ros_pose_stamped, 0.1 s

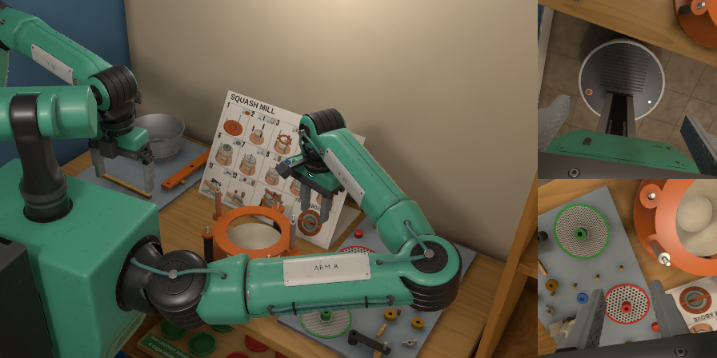R 461 -339 245, 1 1 -100, 34 94 1, 44. L 285 18 328, 1 0 -100, 0 -100 0, 110. Base. Camera -575 -683 1108, 74 33 -58, 42 -91 3
right_pose: {position: {x: 0.4609, y: -0.3389, z: 0.2449}, orientation: {x: 0.175, y: 0.985, z: 0.004, w: 0.004}}
right_gripper: {position: 0.0436}
left_pose: {position: {x: 0.2850, y: 0.0177, z: 0.3277}, orientation: {x: 1.000, y: 0.000, z: 0.004, w: 0.001}}
left_gripper: {position: 0.1100}
base: {forward: 0.0000, left: 0.0000, turn_left: 0.000}

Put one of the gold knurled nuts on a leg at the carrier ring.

right_pose: {position: {x: 0.4603, y: -0.3716, z: 0.2220}, orientation: {x: 0.186, y: 0.983, z: 0.004, w: 0.003}}
left_pose: {position: {x: 0.2852, y: 0.0184, z: 0.3275}, orientation: {x: 1.000, y: 0.000, z: 0.004, w: 0.002}}
